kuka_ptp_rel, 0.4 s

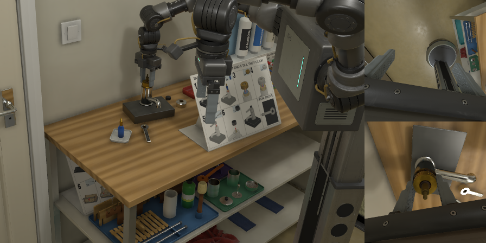R joints 95 54 -124 70 -63 13 -114, 533 -554 963, 0 0 -100, -67 74 0, 40. L joints -26 147 34 89 -84 49 122, 482 410 1372, 0 0 -100, 0 -100 0, 110. Torso joints 855. Base. Camera 694 1381 1890, -14 -86 -50, -99 12 8

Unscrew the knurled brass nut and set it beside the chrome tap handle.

R: PTP_REL {A1 2.54, A2 -0.89, A3 -5.31, A4 0.90, A5 2.94, A6 2.11, A7 -42.41}
R: GRIP(30.3)
L: PTP_REL {A1 -0.02, A2 0.16, A3 -0.04, A4 -0.18, A5 -0.06, A6 0.12, A7 -0.12}
